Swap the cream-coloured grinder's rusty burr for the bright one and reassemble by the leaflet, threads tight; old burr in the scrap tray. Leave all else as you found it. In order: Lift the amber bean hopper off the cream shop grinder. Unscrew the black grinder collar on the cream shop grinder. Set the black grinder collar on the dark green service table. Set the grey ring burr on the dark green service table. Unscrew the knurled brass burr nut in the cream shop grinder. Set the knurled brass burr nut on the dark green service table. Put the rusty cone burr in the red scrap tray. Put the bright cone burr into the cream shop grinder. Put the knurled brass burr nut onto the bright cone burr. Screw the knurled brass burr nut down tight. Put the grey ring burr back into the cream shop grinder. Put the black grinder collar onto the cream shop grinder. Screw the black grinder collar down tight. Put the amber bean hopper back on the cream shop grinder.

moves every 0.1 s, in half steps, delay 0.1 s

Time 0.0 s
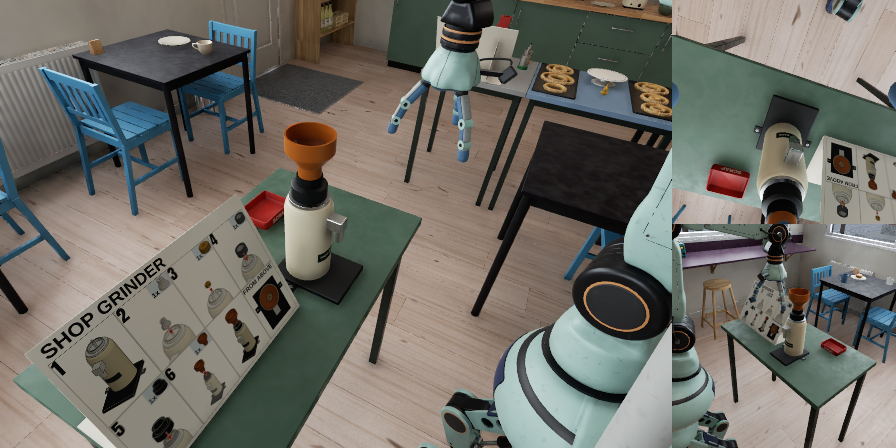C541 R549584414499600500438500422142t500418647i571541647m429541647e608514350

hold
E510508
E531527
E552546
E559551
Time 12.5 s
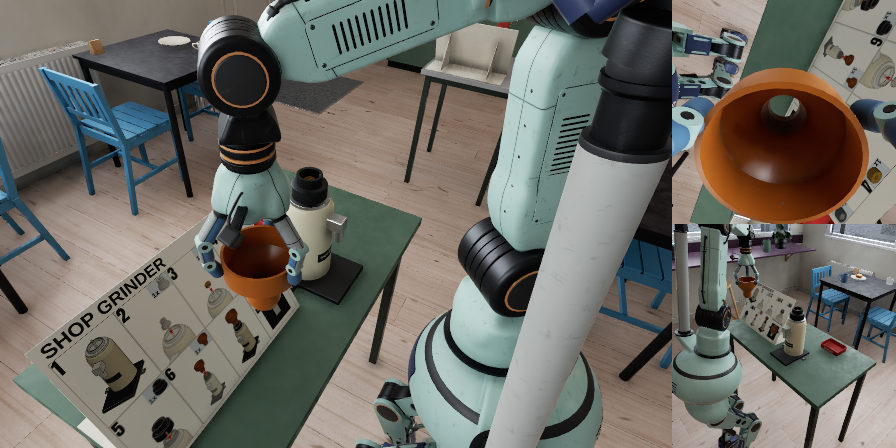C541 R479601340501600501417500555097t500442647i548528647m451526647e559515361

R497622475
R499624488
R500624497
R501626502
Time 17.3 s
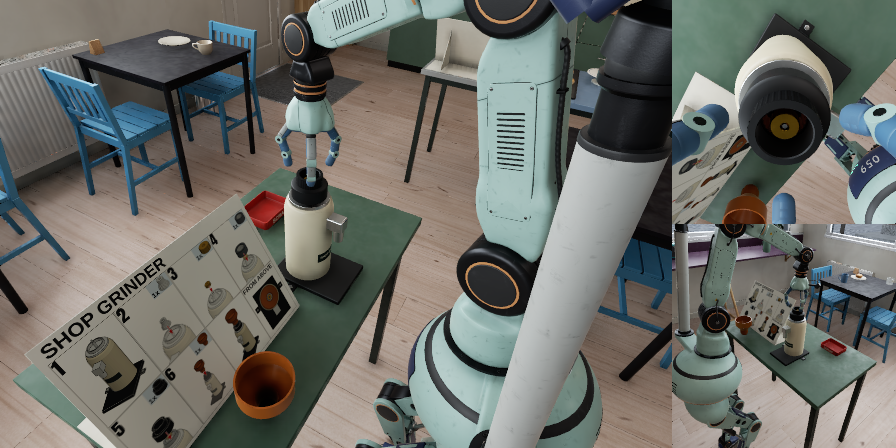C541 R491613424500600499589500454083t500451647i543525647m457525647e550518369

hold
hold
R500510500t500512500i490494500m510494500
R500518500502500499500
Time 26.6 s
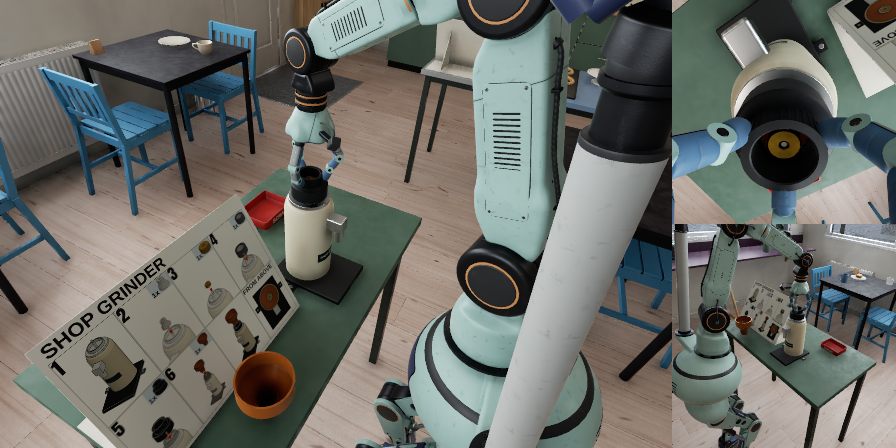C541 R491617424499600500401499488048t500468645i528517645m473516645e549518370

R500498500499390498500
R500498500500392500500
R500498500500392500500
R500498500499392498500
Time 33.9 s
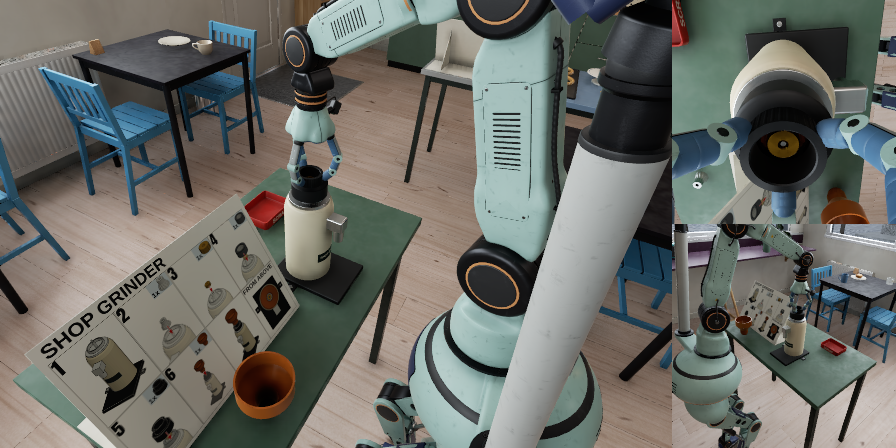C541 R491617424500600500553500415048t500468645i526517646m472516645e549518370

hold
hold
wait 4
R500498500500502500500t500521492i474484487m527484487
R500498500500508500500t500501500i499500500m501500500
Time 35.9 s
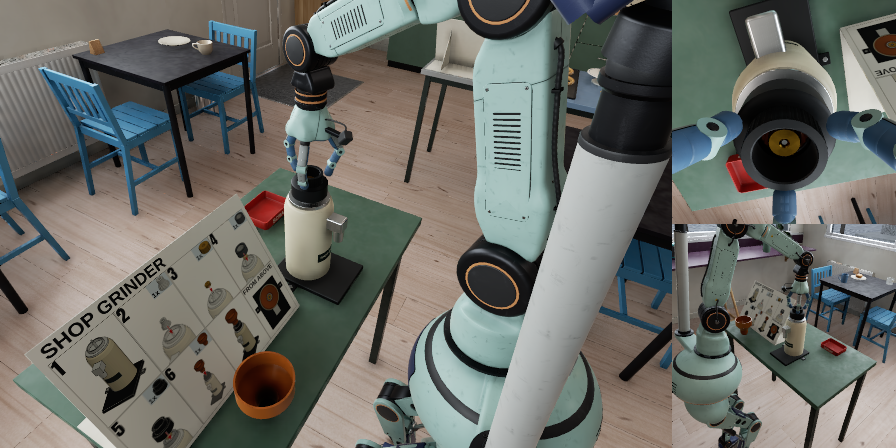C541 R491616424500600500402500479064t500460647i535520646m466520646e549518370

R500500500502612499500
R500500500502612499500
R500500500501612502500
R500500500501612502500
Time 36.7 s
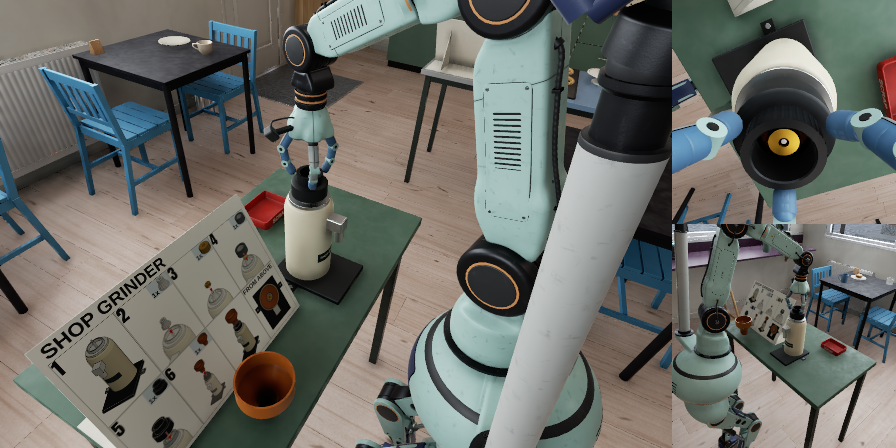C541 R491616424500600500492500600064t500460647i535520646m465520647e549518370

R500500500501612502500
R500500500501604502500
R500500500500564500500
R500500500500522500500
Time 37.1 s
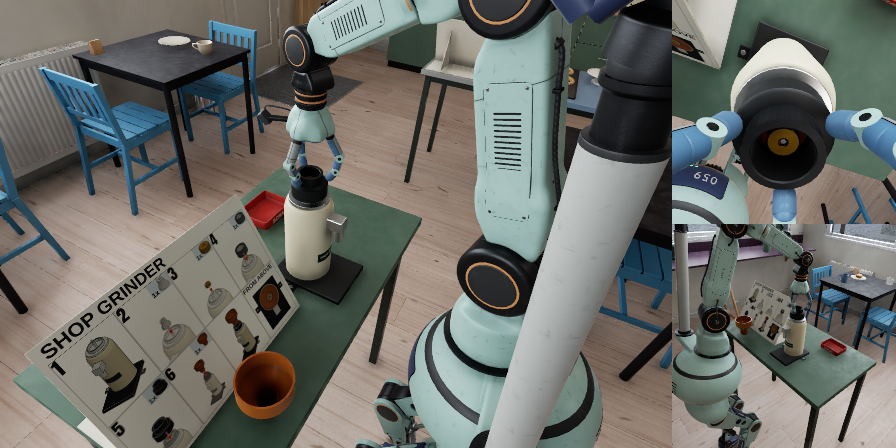C541 R491616424500600500564500577064t500460647i535520646m466520647e549518370

hold
hold
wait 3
R500502500
hold
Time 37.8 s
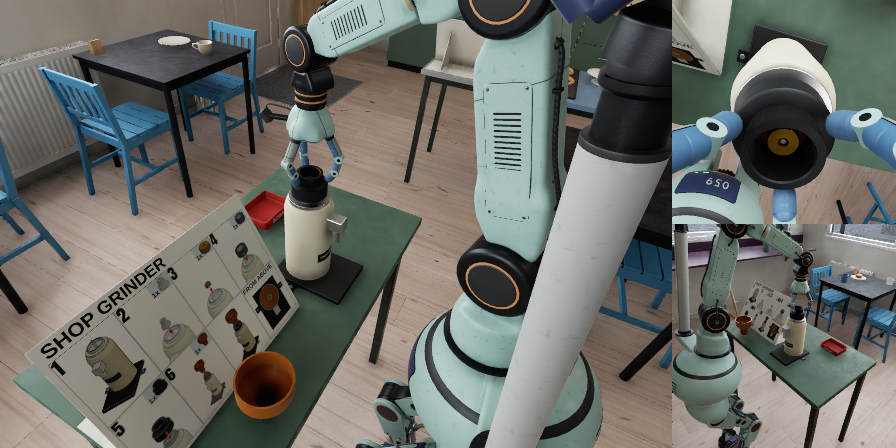C541 R491616424500600500567500574064t500460647i535520646m466520647e549518370

hold
hold
R500500500500514500500t500510500i491495500m505497500
R500500500500528500500
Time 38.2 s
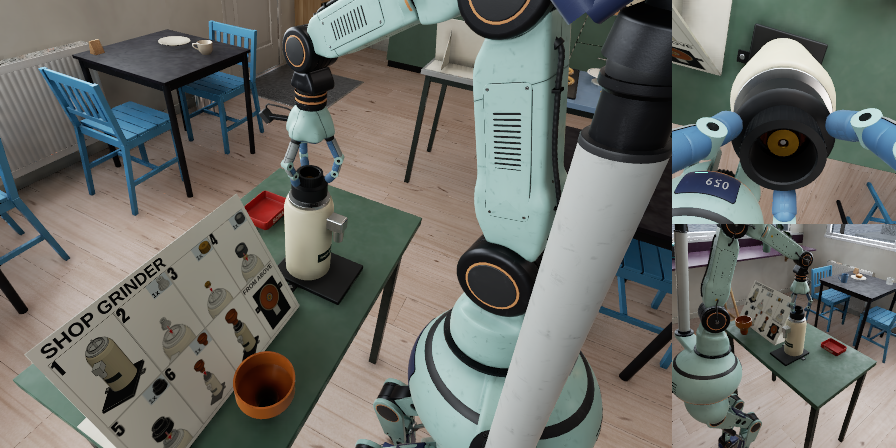C541 R491617424500600500568500573063t500461647i534520646m466520647e549518370

R500500500500524500500t500505500i496498500m505497500
R500500500t500499500i500501500m505497500
R500500500500500500500t500503499i498499499m502499499
R500500500500490500500t500519493i478488491m520488491
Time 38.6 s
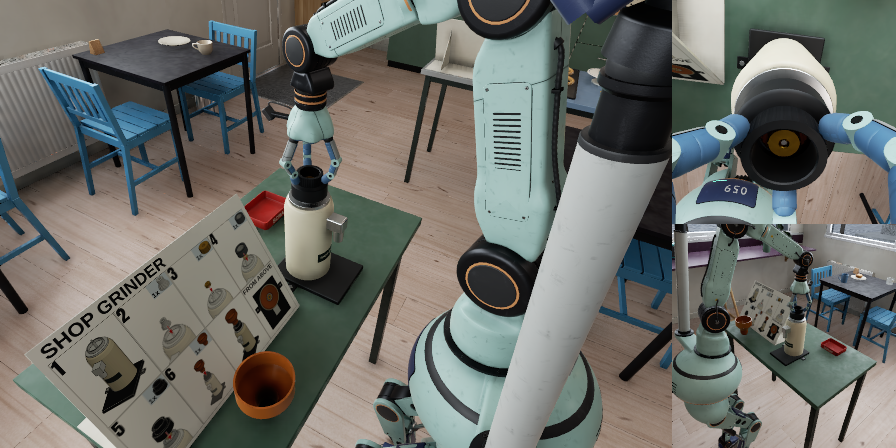C541 R491617424500600500577500564053t500465647i531517647m471517647e549518370

R500500500500466500500t500534484i461478476m537478477
R500500500500440500500t500542475i452472462m546473463
R501498502500416500500t500541476i454472463
R501498502500400500500m547475464
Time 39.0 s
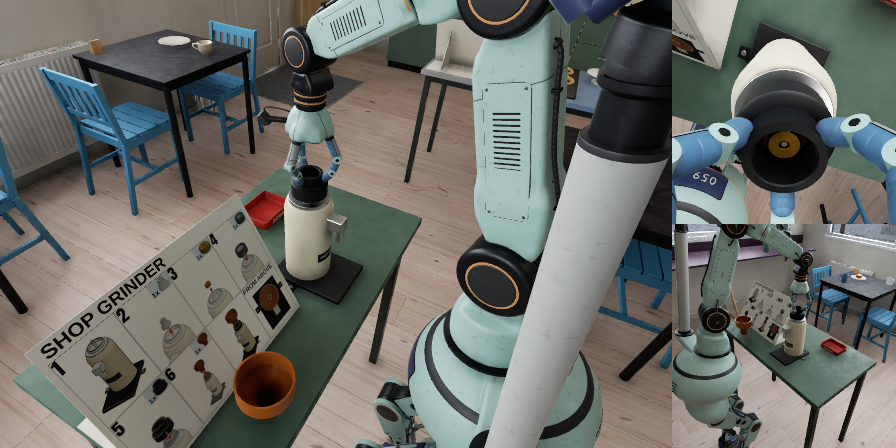C541 R491617424500600500552500585048t500469646i527517646m471515646e549518370

R501498502500394500500t500540477i456472464
R501498502499392498500m547476464
R501498502499392498500
R501498502498392501500
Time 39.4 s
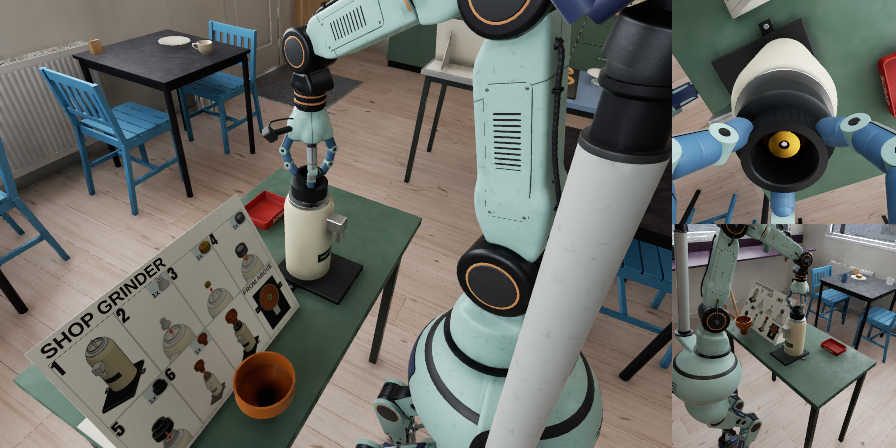C541 R491617424500600500475500597048t500469646i527516646m471515646e549518370

R501498502498390501500
R501498502500390500500
R500498503499392498500
R498498501499392498500
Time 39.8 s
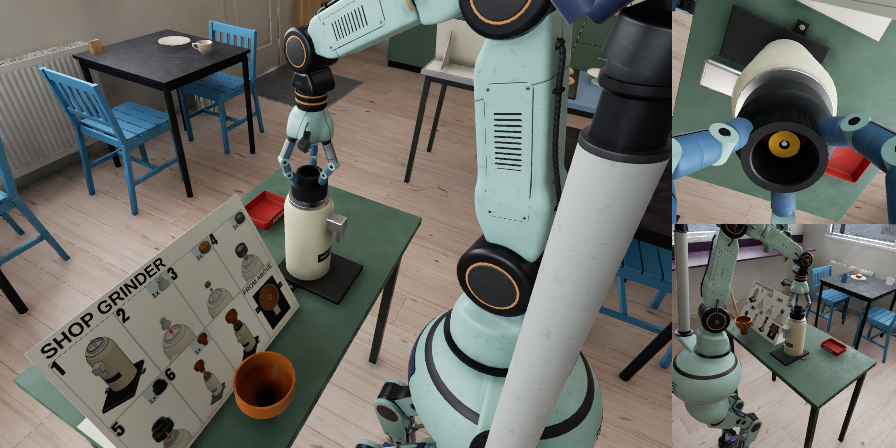C541 R491617424499600500412499548048t500469646i528516646m472516646e549518370

R498498501500390500500
R498498501500390500500
R498498501499392498500
R498498501499392498500
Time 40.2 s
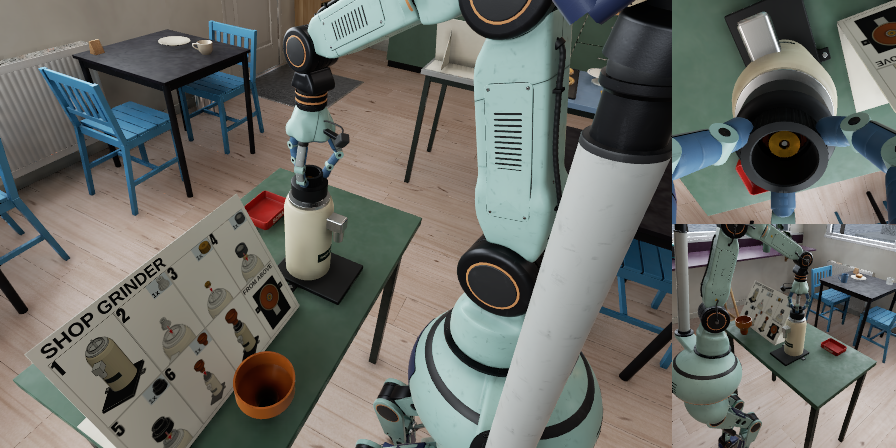C541 R491617424500600500405500468048t500469646i528516646m472516646e549518370

R498498501498392501500i455472464m547476465
R500498500498390501500
R500496500500392500500
R499496498500390500500
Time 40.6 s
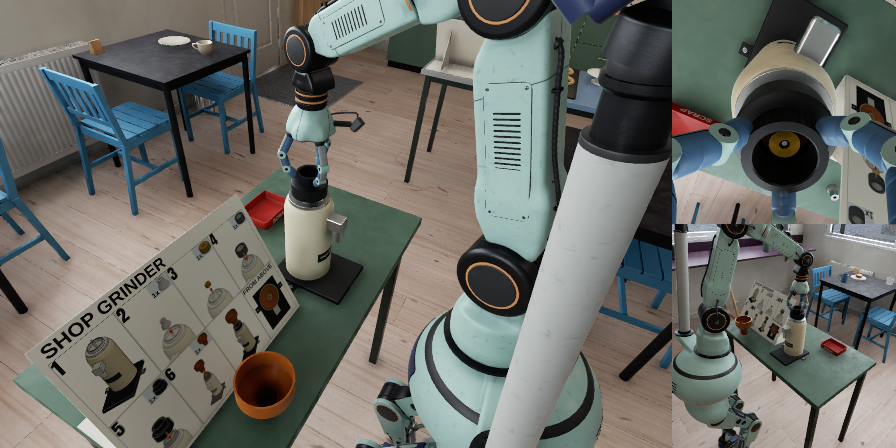C541 R491617424499600499459499409048t500469646i528516646m472516646e549518370

R499494498500392500500
R500494500500396500500
R500494500500410500500
R500496500500430500500
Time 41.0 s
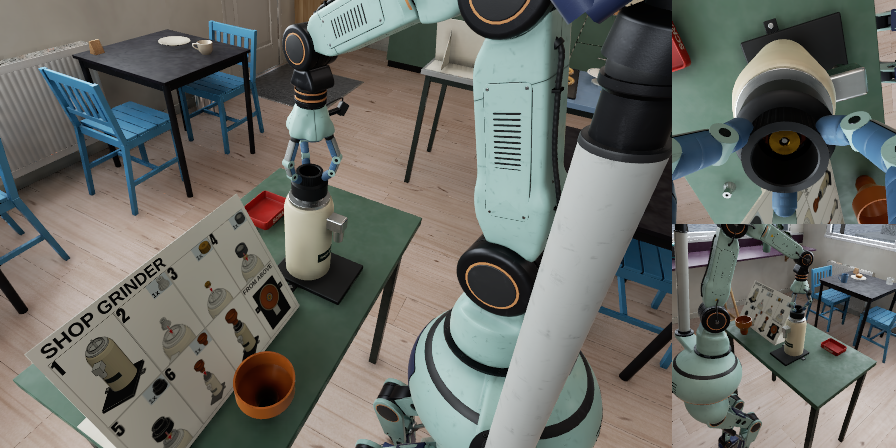C541 R491616424500600500536500407048t500469646i528516646m472517646e549518370

R500498500500460500500
hold
hold
R500482500
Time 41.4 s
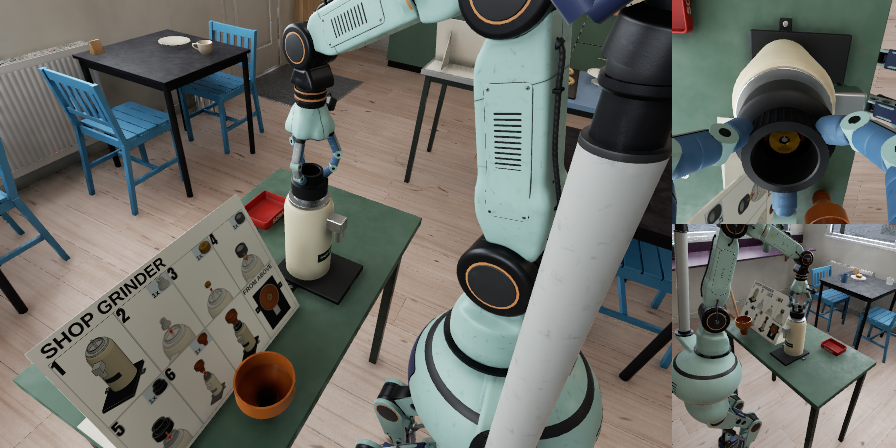C541 R491615424500600500558500418048t500469646i528516646m472517646e549518370

R500462500
R502446499
R500440500t500537479i451478464
R500460500t500534481i449484465m544472466
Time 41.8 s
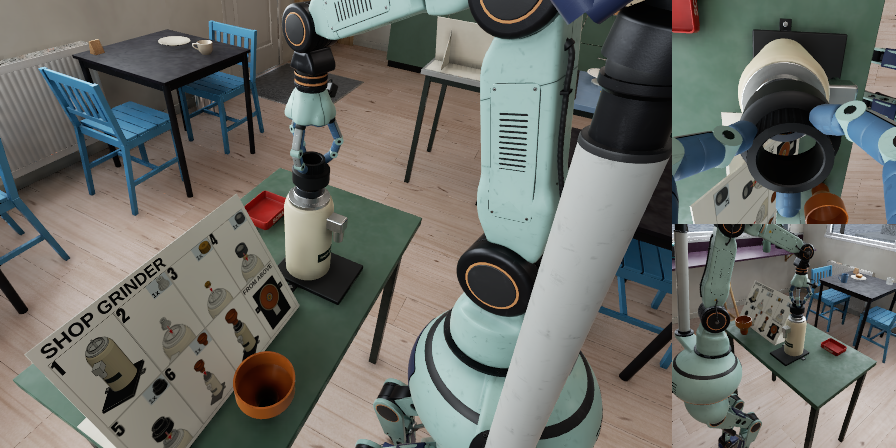C541 R491606424500600500558500418047t500473644i534507645m474520646e551517368

R500486500t500532483i448488467m541470468
Rt500524487i448495471m537467471
Rt500521490i450499475m534468475
R499500506499506498500t500518492i453501478m532471478
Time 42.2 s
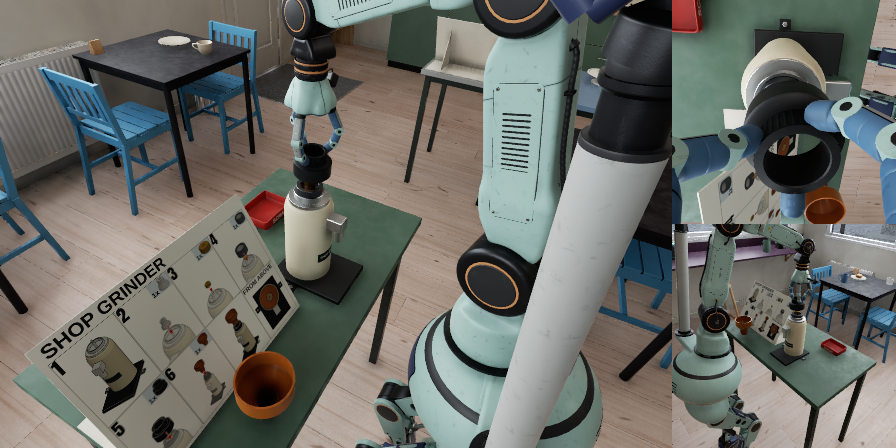C541 R491603424500600500558500418045t500477643i533506645m472522646e552517367

R499498538500532500500t500517493i456498479m536475478
R498498578502560499500t500518492i459491477m544481476
R498502608502574499500t500518491i462485476m551485473
R499510623500578500500i463482475m553486472
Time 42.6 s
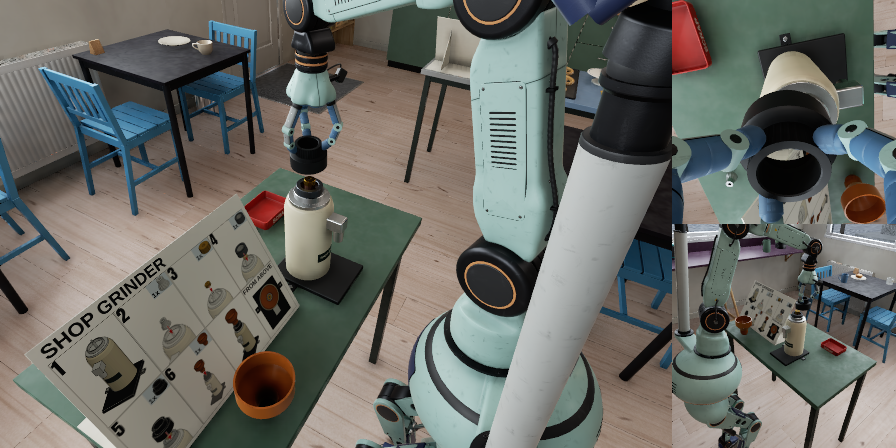C541 R491603436500600500530500405046t500478643i522518645m460512647e548519372

R497532624500578500500t500517492i463482476m553487473
R498558614502576499500
R498586591503576500500t500516493i462484476m553487472
R500610567503578500500t500515493i462486477
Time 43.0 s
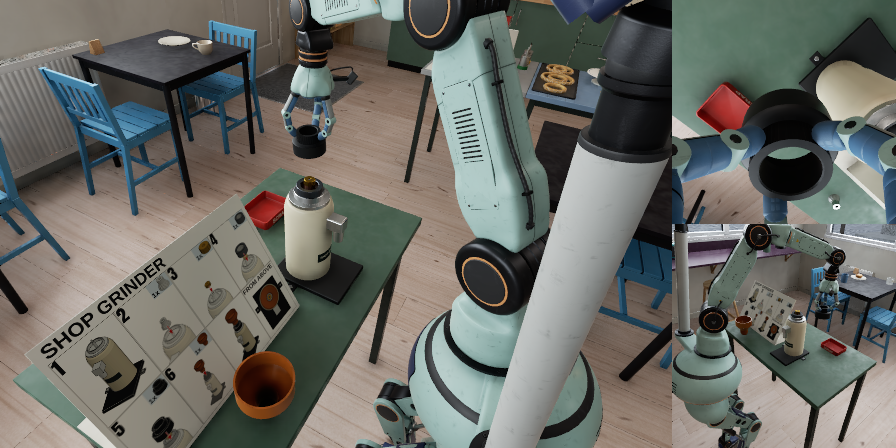C541 R490612461501600499472499404045t500478643i524515645m462514647e539528391

R501622542503576500500t500515494m552486473
R500630523503576500500t499514494i461488478m551486473
R499630508503576500500t499513495i461489478m550486474
R498634501503576500500t499511495i461491479m548486475
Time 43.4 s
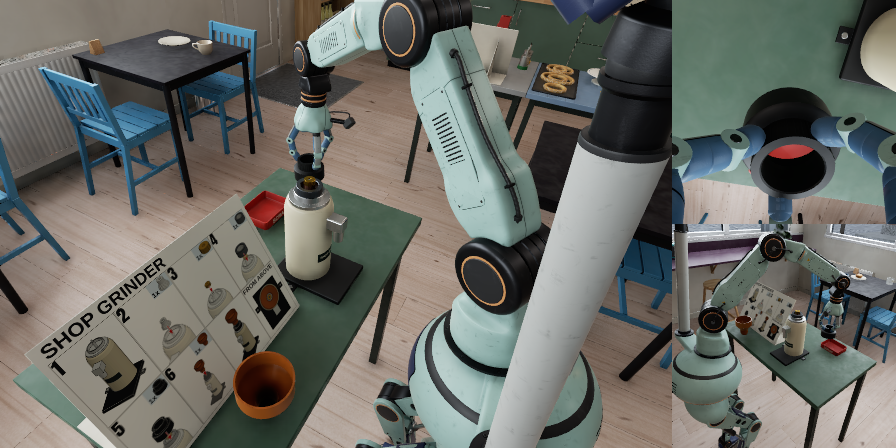C541 R490639470500600499424499435045t500478644i527514645m464518647e533538403

R499634498503572500500t499509496i462492480m547486476
R500628497502560499500t499507497i463494481m545487478
R500606497500536500500t499506498i463495482m544488479
R500580497501512502500t499505498
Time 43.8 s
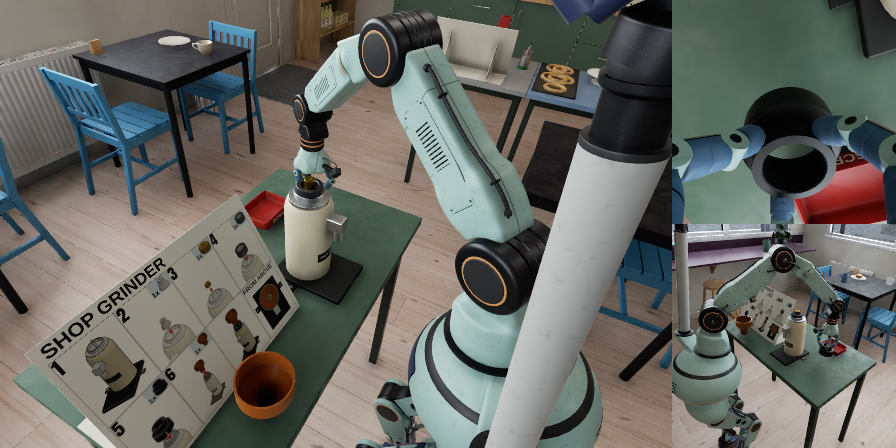C541 R490667470501600499402500479046t500478644i527514646m465519647e527549412

R500550497t499505498i464494482m544489479
R499526498t499505498i464494483
Rt499505498
R500506500t499506498i463495482m544489479
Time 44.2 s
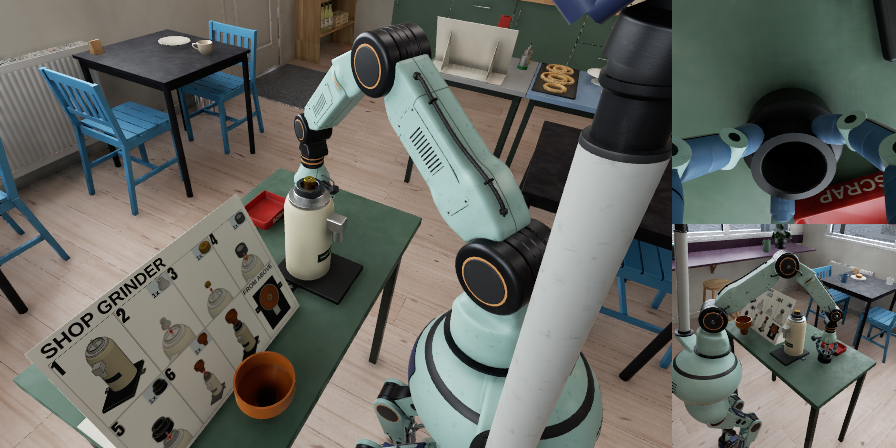C541 R490676470499600500402499481046t500476645i528513646m466518646e524555416

Rt499507498i462495482
Rt499507497
Rt499505498i469493487m535487486
Rt500502499i490498497m512497497
R499502498t500499500i501501500m499501500
R502498499t500497500i502503500m498502500
R500490500t500495500i504503500m497503500
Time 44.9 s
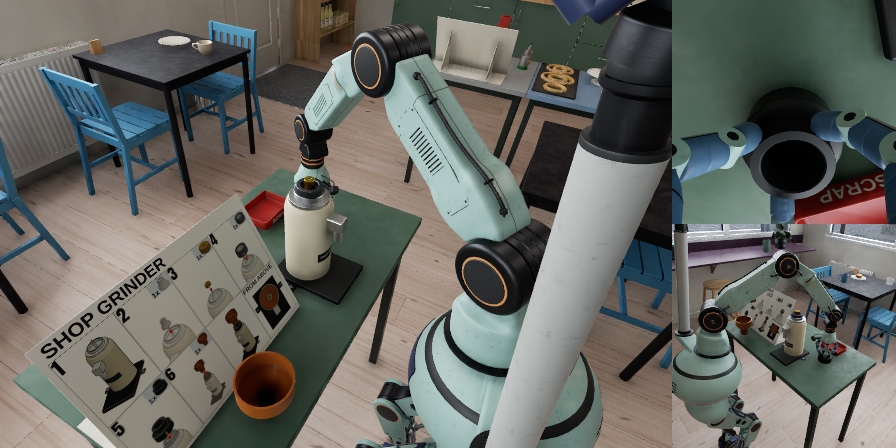C541 R490676470499600500402499481049t500475645i530512646m465519646e524555416

R500462500499502498500t500479501i513511500m487509500
R499430498500508500500t500478501i515513500m485510500
R500402500500516500500t500483501i510510501m492505500
R500386500500524500500t500492500m501499500
